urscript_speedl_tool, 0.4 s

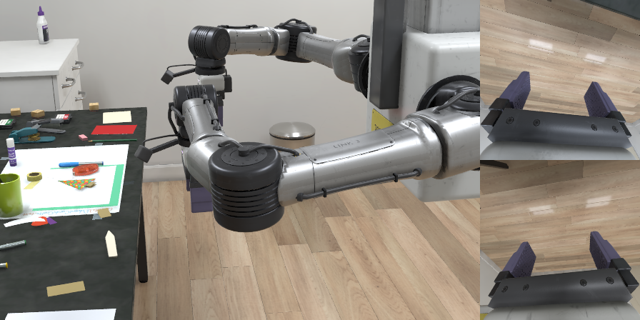R -75 457 1572, 0 100 0, -15 0 99, 94. L -85 502 1197, 0 100 0, -15 0 99, 94. Base. Camera 1485, -1 34 94, 100 2 0

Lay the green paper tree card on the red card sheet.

speedl(in_tool([0.000, 0.000, 0.000, 0.00, 0.00, 0.00]), a=5) # right
rq_move(0) # right
speedl(in_tool([0.000, 0.000, 0.000, 0.00, 0.00, 0.00]), a=5) # left
rq_move(0) # left
set_base([-0.008, -0.192, 0.199])
